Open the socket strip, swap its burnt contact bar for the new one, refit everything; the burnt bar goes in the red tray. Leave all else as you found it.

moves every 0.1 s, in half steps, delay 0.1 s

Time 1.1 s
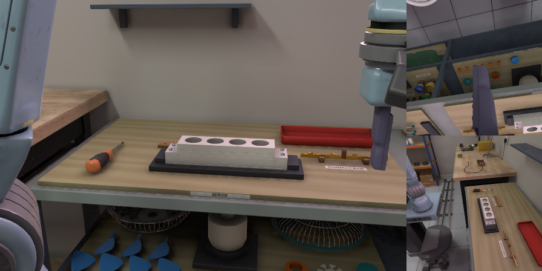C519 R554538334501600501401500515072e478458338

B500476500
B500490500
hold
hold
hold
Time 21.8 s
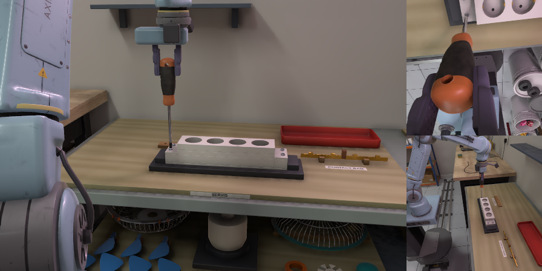C519 R489535454499600501599501516031e458469381

R495504516500390500500
R494504515500390500500
R490504513500392500500
R488504509500388500500
R486504508500386500500
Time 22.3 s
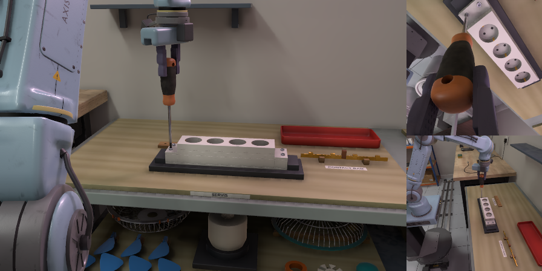C519 R487535457499600500538501592031e463469382

R486504504500386500500
R486504501500386500500
R486504496502386501500
R487504495500386500500
R488504493500386500500
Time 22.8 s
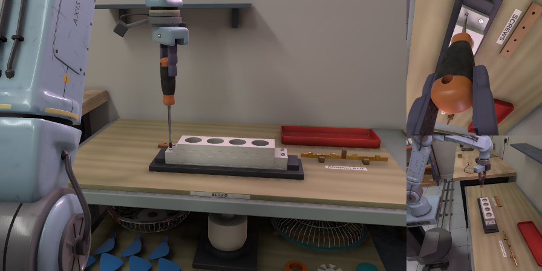C519 R483535458500600499446500584031e466469381

R490504489500390500500
R494504487502392501500
R495504488502392501500
R498504487500392500500
R501504487500394500500
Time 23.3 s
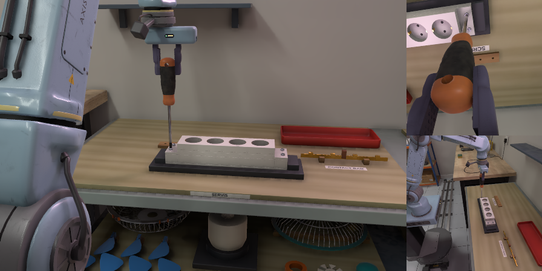C519 R481535454501600500401501486031e470467376

R505504487502396501500
R507504488501396503500
R509504489500396500500
R510504492500396500500
R513504494502398501500
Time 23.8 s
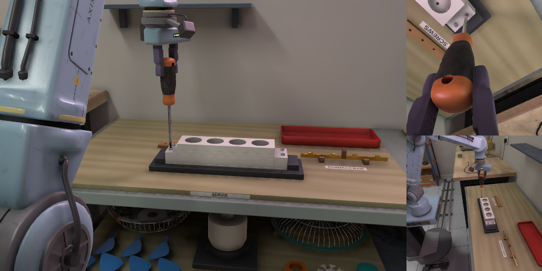C519 R482535451501600501456501410031e475465372

R514504496501400503500
R514504499500400500500
R513504501500400500500
R514504504500400500500
R513504505499402502500
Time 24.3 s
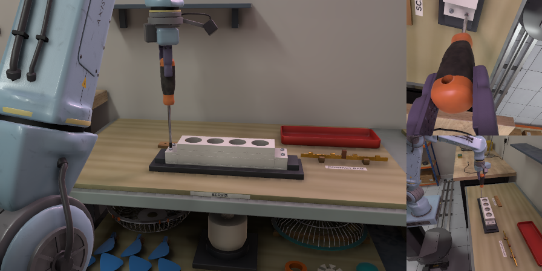C519 R486535450501600501547501412031e480466371

R510498506499432502500
R503490502502472501500
R497488498500522500500
R491492495500568500500
R489498496500592500500
